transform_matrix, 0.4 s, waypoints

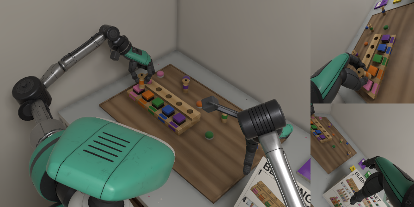R 418 -112 360, 0 -1 -100, 91 42 0, 96, tips 15 -12 123, 21 106 124, 4 106 125, -13 107 122, -28 104 102. L 498 503 115, -3 0 -100, -86 50 2, 14, tips 15 -32 123, 24 -61 125, 6 -61 125, -10 -42 57, -22 -41 52. Base. Camera -60 -443 1009, 40 61 -68, 83 -56 -2
right matrix: -0.416 0.910 0.002 0.418 0.910 0.416 -0.007 -0.112 -0.008 -0.001 -1.000 0.360; gripper: 0.096; thumb: 0.015 -0.012 0.123; index: 0.021 0.106 0.124; middle: 0.004 0.106 0.125; ring: -0.013 0.107 0.122; little: -0.028 0.104 0.102
left matrix: -0.505 -0.863 -0.027 0.498 -0.863 0.505 -0.001 0.503 0.014 0.023 -1.000 0.115; gripper: 0.014; thumb: 0.015 -0.032 0.123; index: 0.024 -0.061 0.125; middle: 0.006 -0.061 0.125; ring: -0.010 -0.042 0.057; little: -0.022 -0.041 0.052
base: 0.000 0.000 0.000

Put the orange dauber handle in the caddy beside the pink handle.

right matrix: -0.416 0.909 0.001 0.418 0.909 0.416 -0.007 -0.112 -0.007 -0.002 -1.000 0.360
left matrix: -0.497 -0.867 -0.022 0.561 -0.868 0.497 0.004 0.486 0.007 0.021 -1.000 0.100; gripper: 0.000; thumb: 0.015 -0.044 0.120; index: 0.022 -0.055 0.123; middle: 0.006 -0.054 0.122; ring: -0.011 -0.042 0.057; little: -0.022 -0.041 0.051
